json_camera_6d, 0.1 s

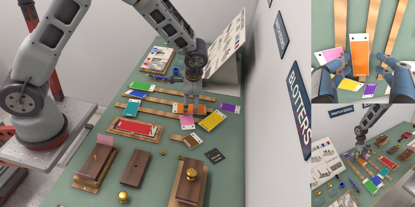R 141 -5 939, 5 61 79, 12 -79 60, 62, tips 18 -39 146, 18 39 146, -18 39 146, -18 -39 146. Base. Camera 1498, 0 -76 -65
{"arm": {"position": [0.141, -0.005, 0.939], "rotation": [-0.992, -0.064, 0.113, 0.119, -0.789, 0.603], "gripper": 0.062, "thumb": [0.018, -0.039, 0.146], "index": [0.018, 0.039, 0.146], "middle": [-0.018, 0.039, 0.146], "ring": [-0.018, -0.039, 0.146]}, "base": [0.000, 0.000, 0.000]}

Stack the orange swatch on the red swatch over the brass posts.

{"arm": {"position": [0.130, -0.005, 0.944], "rotation": [-0.991, -0.060, 0.116, 0.119, -0.786, 0.606], "gripper": 0.052, "thumb": [0.018, -0.034, 0.146], "index": [0.018, 0.034, 0.146], "middle": [-0.018, 0.034, 0.146], "ring": [-0.018, -0.034, 0.146]}, "base": [0.000, 0.000, 0.000]}
